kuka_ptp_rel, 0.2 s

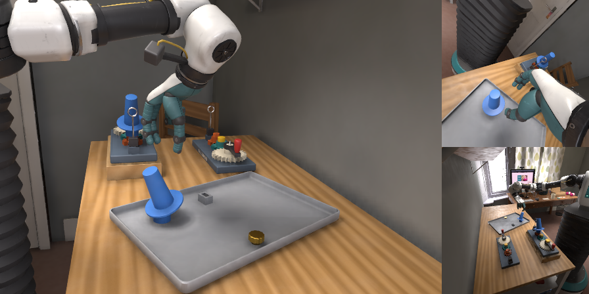R joints 14 72 88 110 -104 -91, 347 -487 166, 0 0 -100, -12 99 0, 56, tips 15 11 124, 24 82 125, 6 83 125, -9 40 66, -21 39 59. Torso joints 334. Base. Camera 19 -1038 354, 62 73 -29, 77 -64 4

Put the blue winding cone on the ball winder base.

PTP_REL {A1 -0.18, A2 0.18, A3 0.07, A4 0.17, A5 0.17, A6 -0.06}
SET_base({forward 4.4, left 7.6, turn_left -2.05})
